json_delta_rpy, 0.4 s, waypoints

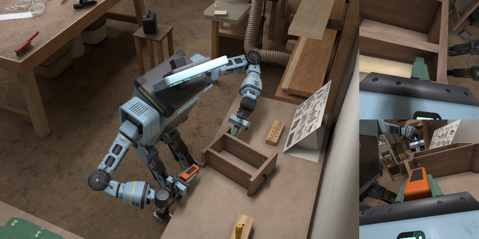R 340 -195 891, 1 100 -7, 100 -1 1, 42. L 347 158 873, 0 -71 -71, -100 0 -1, 0. Base. Camera 1096 -1038 2312, -51 53 -68, 75 66 -5

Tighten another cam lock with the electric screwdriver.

{"right": {"position": {"x": 0.4, "y": 1.8, "z": -0.4}, "rotation": {"roll": 0.3, "pitch": 0.0, "yaw": 0.0}, "grip": 0.29}, "left": {"position": {"x": 0.0, "y": 0.3, "z": 0.2}, "rotation": {"roll": -0.1, "pitch": 0.0, "yaw": 0.0}}, "base": {"forward": -0.1, "left": 0.0, "turn_left": 0.0}}
